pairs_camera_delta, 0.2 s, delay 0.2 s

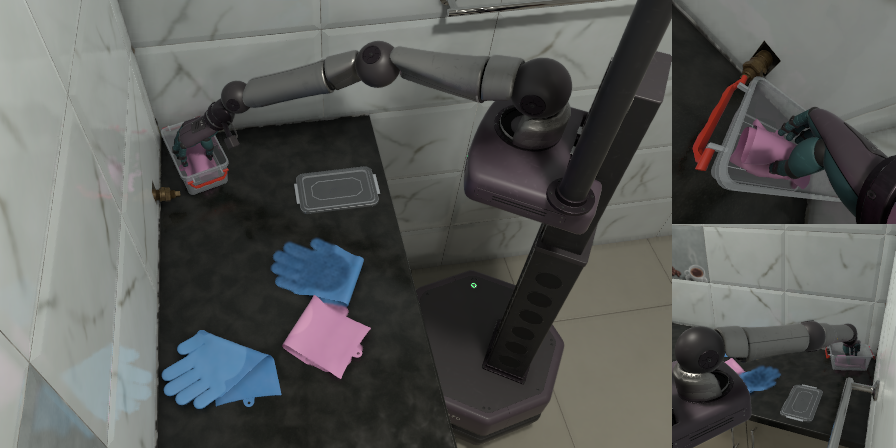R -361 -172 1668, -10 48 87, -97 14 -18, 46, tips 14 19 127, 23 80 129, 4 80 129, -15 84 126, -29 95 106. Camera 2129, -1 -60 -80

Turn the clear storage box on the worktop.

position x=-2 y=-11 z=-16 grip=+50 thumb thumb_x=+2 thumb_y=-37 thumb_z=-7 index index_x=-3 index_y=+28 index_z=-6 middle middle_x=+1 middle_y=+31 middle_z=-5 ring ring_x=+3 ring_y=+23 ring_z=-5 little little_x=+1 little_y=+9 little_z=-4
